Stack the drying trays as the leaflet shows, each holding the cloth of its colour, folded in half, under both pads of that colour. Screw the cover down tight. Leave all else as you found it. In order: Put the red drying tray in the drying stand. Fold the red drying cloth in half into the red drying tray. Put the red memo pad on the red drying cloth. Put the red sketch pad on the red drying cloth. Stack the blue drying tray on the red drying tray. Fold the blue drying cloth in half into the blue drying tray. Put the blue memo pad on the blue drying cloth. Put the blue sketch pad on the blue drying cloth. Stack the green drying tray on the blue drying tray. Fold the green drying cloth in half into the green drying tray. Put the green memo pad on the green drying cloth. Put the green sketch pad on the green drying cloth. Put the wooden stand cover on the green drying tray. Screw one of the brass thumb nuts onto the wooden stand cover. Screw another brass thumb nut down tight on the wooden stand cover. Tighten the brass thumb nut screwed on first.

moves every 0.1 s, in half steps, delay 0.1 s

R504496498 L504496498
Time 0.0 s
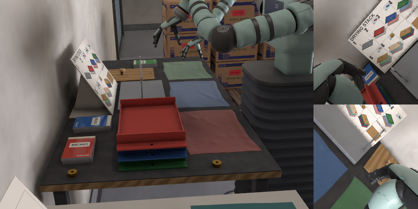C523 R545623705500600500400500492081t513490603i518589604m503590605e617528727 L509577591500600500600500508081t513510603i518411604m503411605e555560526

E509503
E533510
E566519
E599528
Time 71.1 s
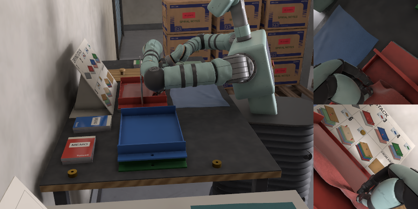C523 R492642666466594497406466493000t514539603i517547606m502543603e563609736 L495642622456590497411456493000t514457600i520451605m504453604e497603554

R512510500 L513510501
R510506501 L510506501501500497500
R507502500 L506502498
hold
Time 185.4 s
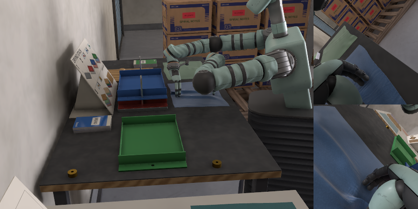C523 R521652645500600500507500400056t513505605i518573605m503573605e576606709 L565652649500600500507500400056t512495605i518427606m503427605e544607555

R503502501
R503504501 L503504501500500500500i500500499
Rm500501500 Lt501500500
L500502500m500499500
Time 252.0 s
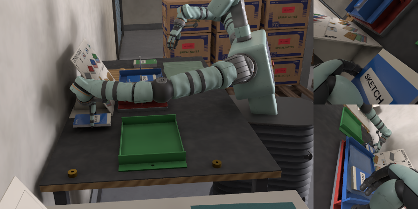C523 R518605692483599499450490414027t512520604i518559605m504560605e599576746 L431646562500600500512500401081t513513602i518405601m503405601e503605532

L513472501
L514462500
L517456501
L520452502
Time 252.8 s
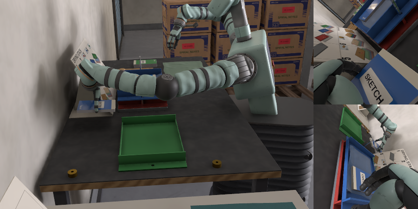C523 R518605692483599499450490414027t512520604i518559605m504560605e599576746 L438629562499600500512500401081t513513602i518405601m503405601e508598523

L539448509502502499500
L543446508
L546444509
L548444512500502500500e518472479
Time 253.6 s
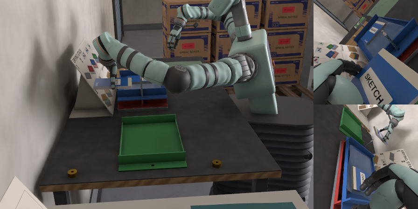C523 R518605692483599499450490414027t512520604i518559605m504560605e599575746 L456607568499600500510500400081t513512602i518405600m503405601e516587511

L542464532
L540472544
L538480552
L535486558
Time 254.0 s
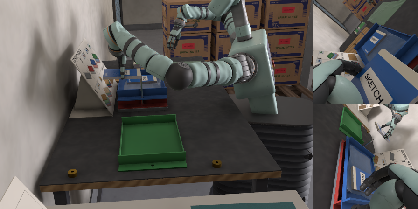C523 R518605692483599499450490414027t512520604i518559605m504560605e599575746 L465601577499600500510500400081t513512602i518405600m503405601e517585511

L534490564t500484503i499516504m500508502
L533492567500502500500
L531494568
L528494565
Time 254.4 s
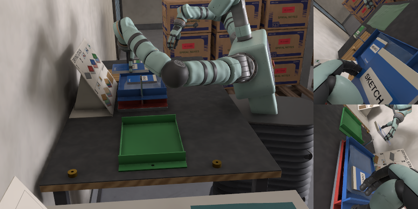C523 R518605692483599499450490414027t512520604i518559605m504560605e599575746 L471600592500600500509500400081t513513602i518405600m503405602e513585516

L525498565502500499500
L522502564
L518504562
L513508561500502500500
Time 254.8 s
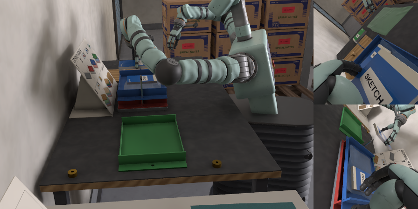C523 R518605692483599499450490414027t512520604i518559605m504560605e599575746 L476601606500600500509500400081t513513602i518405600m503405602e508585524

L511510562
L511514557503502501500
L509518551
L509524544
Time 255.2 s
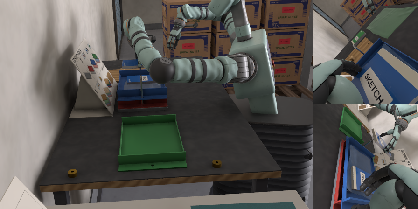C523 R518606692483599499450490414027t512520604i518559605m504560605e599575746 L477605619500600500508500400081t513513602i518405600m503405602e503587533

L508528535
L507534526
L505540518
L503540512
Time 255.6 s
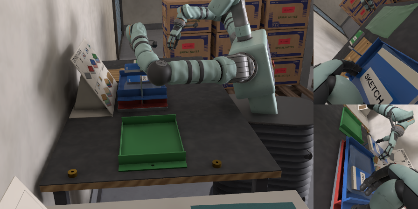C523 R518606692483599499450490414027t512520604i518559605m504560605e599575746 L478614626500600500508500400081t513513602i518405600m503405602e501592537

L504538507e496518505
L504536502
L504534502
L501530502
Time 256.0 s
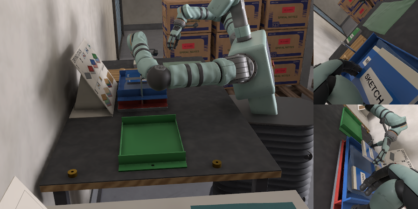C523 R518606692483599499450490414027t512520604i518559605m504560605e599576746 L479623628500600501508500400081t513513602i518405600m503405602e501596537

L502528499
L502522499
L502518499
L502512499
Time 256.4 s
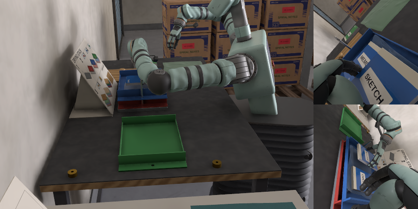C523 R518605692483599499450490414027t512520604i518559605m504560605e599576746 L478629628500600500508500400081t513513602i518405600m503405602e501600537

L503506498
L503500498
hold
L502496499t498484503i500516504m501507501
hold
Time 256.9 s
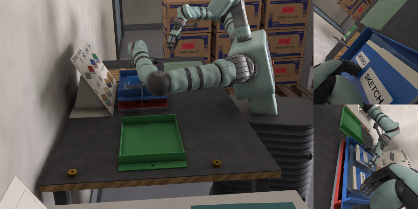C523 R518605692483599499450490414027t512520604i518559605m504560605e599576746 L479630628500600501508501400081t513513602i518405600m503405602e501600537

hold
hold
L501496497
Lt500483503
hold
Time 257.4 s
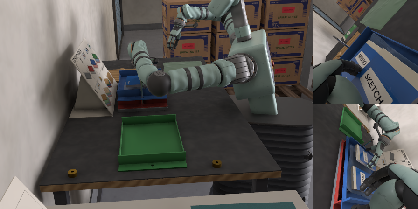C523 R518606692483599499450490414027t512520604i518559605m504560605e599576746 L478630628500600500508500400081t512513601i518406600m504405602e501600537

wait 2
L502498499t501484503i498516504m499507501
L502502499
L501504497
L502504496
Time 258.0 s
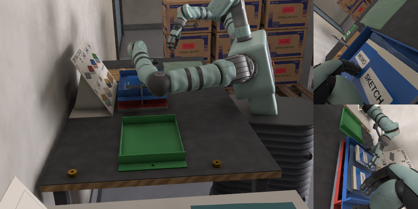C523 R518606692483599499450490414027t512520604i518559605m504560605e599576746 L478631628500600500508500400081t513513601i517406600m503405601e501601536

L503504498
L502504499
L502504499
L502504499
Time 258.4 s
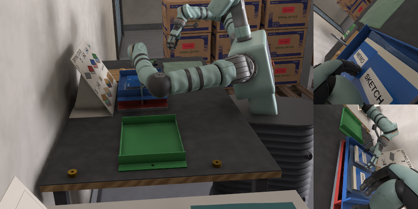C523 R518605692483599499450490414027t512520604i518559605m504560605e599576746 L478633628500600500508500400081t514513601i517406600m503405601e501602536

L502504499498502501500
L502504499
L503504498500500500500
L503504498
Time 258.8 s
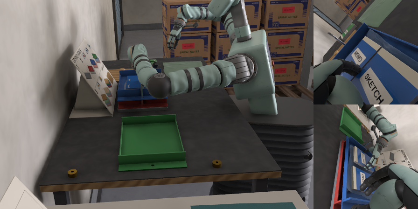C523 R518606692483599499450490414027t512520604i518559605m504560605e599576746 L478635628500600500507500400081t514513601i517406600m503405601e501603536

L502504499t499484503i500517505
L502504499
L502504499
L502504499
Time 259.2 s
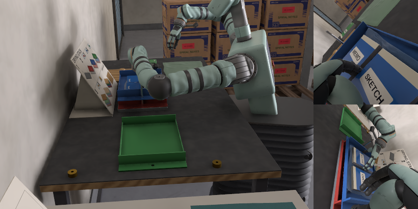C523 R518606692483599499450490414027t512520604i518559605m504560605e599576746 L478636628500600500507500400081t514513602i518406601m503405601e502604536

L502504499
L503504498
L502504496t500477504i500516505m500510503
L502496499
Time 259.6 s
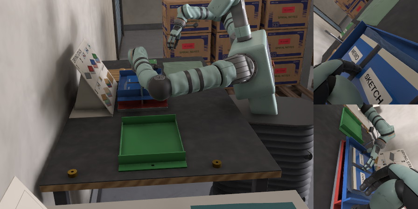C523 R518605692483599499450490414027t512520604i518559605m504560605e599576746 L478637628500600500507500400081t513513602i517405601m503405602e502604536

hold
hold
Lt500476504i500517505m501511502
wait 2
L501500497m500510502
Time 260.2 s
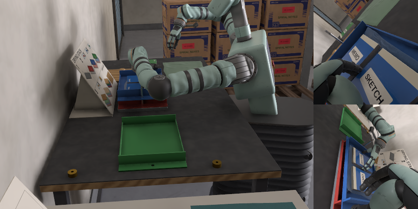C523 R518605692483599499450490414027t512520604i518559605m504560605e599576746 L478637628500600500507500400081t513513602i518405601m503405603e501604537

Lt500483504i499513504m500508502
Lt500495501i500505502m500502500
Lt500503498i500500499m500499499
Lt500504498m500499499
hold
Lt497504497i500498499m500497498
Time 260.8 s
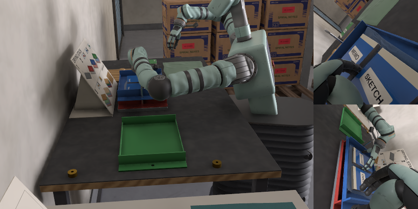C523 R518606692483599499450490414027t512520604i518559605m504560605e599576746 L478637628500600500507500400081t513517600i518404600m503404602e502604536

Lt499503498i500497499
Lm500498499
Lt501500500i500499500
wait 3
L502492499
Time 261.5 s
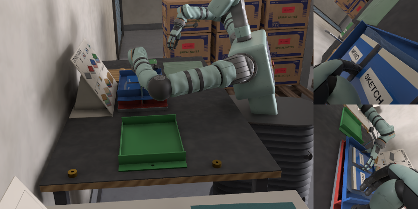C523 R518605692483599499450490414027t512520604i518559605m504560605e599576746 L478637628500600500507500400081t512520598i518401599m503401600e502604536

L502488499
L503482498
L503476498
L502468499
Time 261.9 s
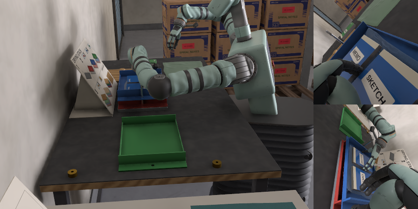C523 R518605692483599499450490414027t512520604i518559605m504560605e599576746 L478635628500600500507500400081t512519598i518401599m503401600e501603536

L502462496
L503452493499500503500
L505442492500500504500
L507432488500500504500
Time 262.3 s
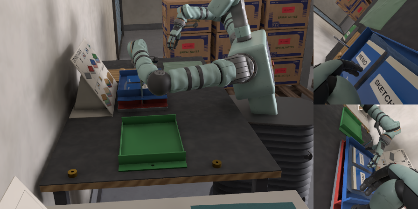C523 R518606692483599499450490414027t512520604i518559605m504560605e599576746 L478626627499600500507500400081t512519598i518401599m503401600e501597536

Rt500498500i500501500m500501500 L506426484500500507500i500501500
R502496492501498502500 L505430475498500508500m500501500
R501498483501496502500i500502500m500501500 L505438463499500510500t500499501i500502501m500501501
R501498471500494504500i500501500m500501500 L503452446500500512500t500497501i500503501m500501500
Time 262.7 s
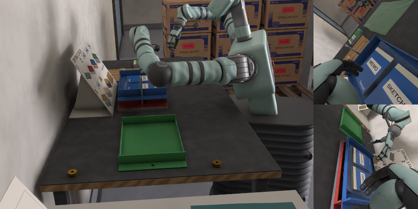C523 R518605691482598499451490414029t512518604i518560605m504561605e598576746 L479611623493600499507500400081t512519598i518403599m503402600e503588532

R500498460502490506500t501498500i500501500m500501500 L502466430500500514500t500499501i500501501m500502501
R498498449503486508500i500501500m500501500 L503478415499500517500t500498501i500501500m500501500
R498498444504486510500i500502500m500502500 L502486406497500518500t500493503i500504502m500503501
R498498442504486510500t500499500i500501500 L501490402497500518500t500499501i499500500m500499500
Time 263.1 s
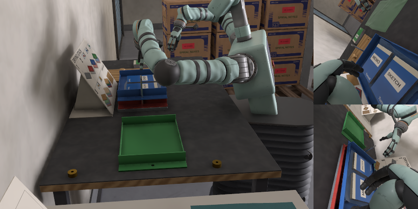C523 R517606682478597499458489410032t513517604i518562605m504562605e592577746 L479604607481598499507501400081t512517600i518405600m503403601e512586517

R498500442503486508500t500498500i500501500 L503490401498500520500t500496501i500503501m500501500
R498500437503486508500i500501500 L504496402497500518500t501501499i500499500m500501501
R497500433503484508500m500501500 L504502405497500514500t500499500i500501500m500501500
R496502424504484510500t500499500i500501500 L505508407498500511500t500492502i500505502m500503501
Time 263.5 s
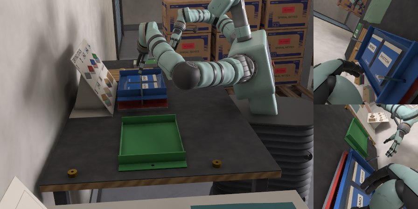C523 R516606668472596499469490405035t513515604i518563605m503563605e581578743 L479603585467594498507501400081t513514601i518406601m503405601e530581500

R495504418504486510500t500499500i500502500m500502500e430498471 L506516406499500510500t500501500i500500501m500500501
R493504412503486508500t500499500e424494463 L509522406498500508500t500498501i500501501m500501501
R494504409505486508500t500498500 L510524408497500507500t500504500i500499500m500500501e596432494
R494504409505486508500i500501500m500501500 L509526406499500506500t500501500i500502501e578454500
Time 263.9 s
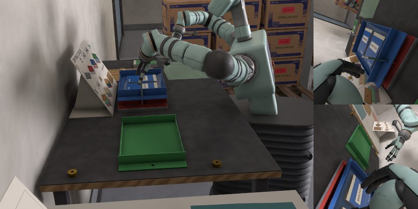C523 R514608650466594498481491402038t513514604i518565605m503565605e564577735 L480608565460592497507500400081t512512602i518408602m503406602e555566495

R493504407503486508500 L507526407500500507500t500495502i500505502m500503501e564474500
R493504407503486508500 L509524411497500507500t500498500i500501500m500501500e551494494
R494508409503486508500 L512524411496500505500t500501500i500499500m500502501e542512487
R492512410503488508500 L514524418498500504500t500499500i500499500m500500501e534522486
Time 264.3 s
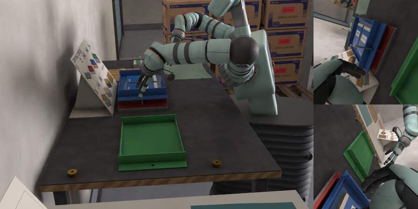C523 R512609629461592498492494401040t513513604i518566605m503566605e548575720 L482614544456590497507500400081t513510603i518411603m503407603e568563494

R491514411503492508500 L515524424t500501500m500501501e528526484
R490518414503492505500 L516522428t500498501i500502501e525528487
R488520415502492503500 L517522430t500494501i500504501m500502500e521528489
R487520416502492503500 L518524432t500499500i500501500m500501500e520530490
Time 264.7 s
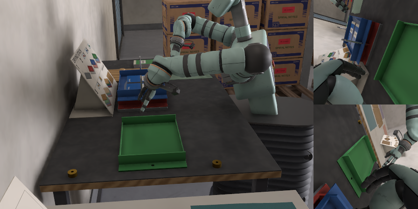C523 R510614609458591498499497400040t513513604i518566605m503566605e537576702 L485620527454589497507501400081t512511603i518410604m503408604e575570491

R488518415500492504500 L518522432t500496501i500503501m500503501e517532489
R487522416500494504500 L518520432t500504500i500498500m500501501e513530491
R487522420502494503500 L517520434e512528492
R487524428502496503500 L517520442e510526494
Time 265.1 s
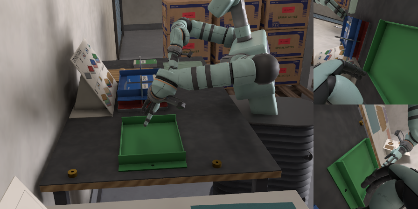C523 R506619589456590497505499400040t513513604i518566605m503566605e531579684 L488626511455589497507500400081t512509603i518411604m503410605e580577489

R485528436500496504500 L519518448e507518496
R485532448 L520516454e508516497
R485534455 L521514458e508518497
R483534459 L520514461e505518497
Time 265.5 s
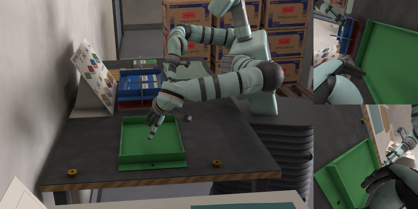C523 R503626575455589497508501400040t513513604i518566605m503566605e529584671 L492631500455589497507500400081t513511603i518412604m503410605e583581488

R483534459 L520514461e505518497
R488532463 L518512465e503518498
R491526470 L515510471e502516499
R492516479 L511506481e499512498
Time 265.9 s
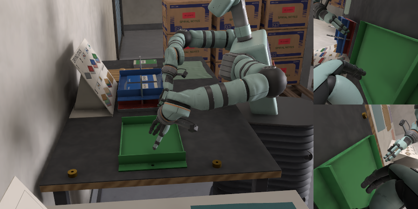C523 R500634566455589497508501400040t513513604i518566605m503566605e530590661 L496634491455589497507500400081t513511603i518412604m503410605e584585488

R495508489 L508502490
R500504496 L505498497
L504496500
hold
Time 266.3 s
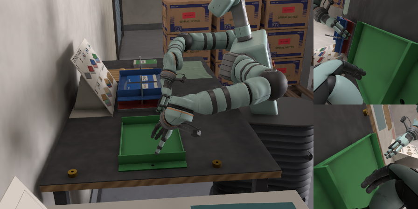C523 R498636563455589497508500400040t513513604i518566605m503566605e530591659 L497635489455589497507500400081t513511603i518412604m503410605e585586488

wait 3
R504496502 L502496503
R505494504 L503496505
hold
hold
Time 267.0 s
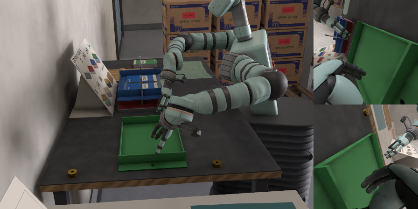C523 R499636564455589497507500400040t513513604i518566605m503566605e530591660 L497635489455589497507500400081t513511603i518412604m503410605e585586488

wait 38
R501498502t500501500i500499500m500499500 Lt500493502i500505501m500506500
R501500502 L502498503i500505501
R501502502 L502502503t500491501i500504500m500505500
R498504501 L504504502i500500499m500506500
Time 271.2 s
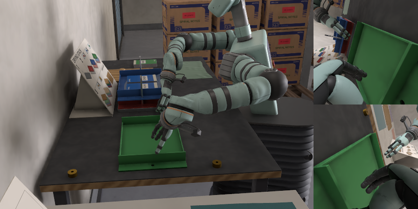C523 R498636564455589497507500400039t513514604i518565605m503565605e530591659 L497636490455589497507500400076t513505604i517419607m503415605e585586488

R498506501t500502500i500498500m500499500 L503506501t500496500i500502499
R498508501t500501500i500499500 L503506501t500496500i501504498m500505500
R498508501t500501500i500499500m500499500 L504506502t500495500m500505500
R499506503m500499500 L504506502t500495500i500502498m500505500
